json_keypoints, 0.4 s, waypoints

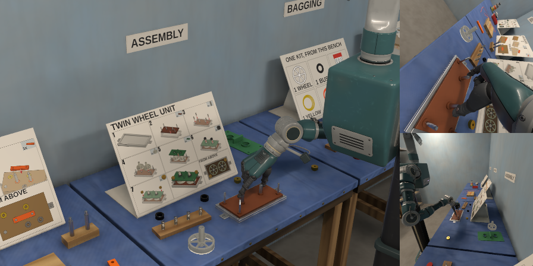R 387 -19 56, 28 -5 -96, 17 99 0, 62, tips 15 -6 125, 15 97 126, 7 45 62, -10 42 56, -22 41 51. Base. Camera -433 1200 980, 58 -68 -45, -76 -65 1
{"arm": {"points": [353.9, -12.8, 170.9, 380.3, -59.4, 56.0, 394.3, 21.4, 55.7], "thumb": [15.5, -6.0, 124.7], "index": [15.3, 97.2, 125.7], "middle": [6.7, 44.8, 62.5], "ring": [-10.5, 42.2, 56.1], "little": [-21.9, 41.4, 51.0]}, "base": [0.0, 0.0, 0.000]}

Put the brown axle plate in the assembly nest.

{"arm": {"points": [349.5, -12.4, 164.1, 380.0, -52.0, 50.0, 391.3, 13.5, 49.7], "thumb": [15.3, -2.9, 125.2], "index": [15.4, 94.2, 126.1], "middle": [6.4, 44.3, 62.7], "ring": [-10.7, 42.5, 55.8], "little": [-21.3, 40.9, 51.5]}, "base": [0.0, -0.2, 0.000]}
